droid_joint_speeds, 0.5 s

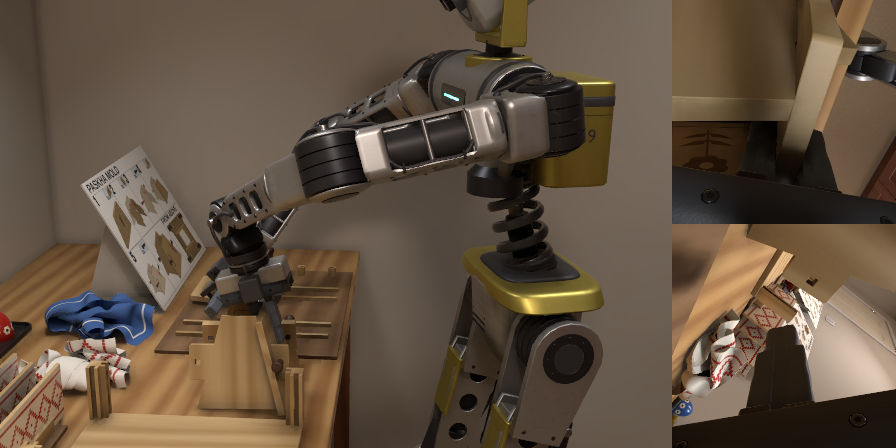R joints 53 45 -104 65 24 48 77, 490 -159 831, 39 90 -20, -63 42 65, 0. L joints 81 6 -112 73 102 -75 140, 401 15 847, -27 7 -96, -93 24 28, 11. Torso joints 468. Base. Camera 524 1278 1388, -17 -95 -27, -98 17 0

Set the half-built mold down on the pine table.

[0.00, 0.00, 0.00, 0.00, 0.00, 0.00, 0.00, 1.00, 0.01, 0.03, -0.01, 0.07, -0.04, 0.04, 0.04, 1.00, 0.000, 0.000, 0.000, 0.000]
